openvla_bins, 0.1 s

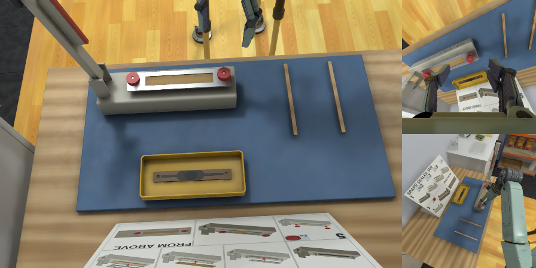R 47 -198 734, 0 64 77, 92 30 -25, 80. Camera 1580, -6 -41 -91

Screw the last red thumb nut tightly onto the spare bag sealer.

128 119 121 116 122 124 192
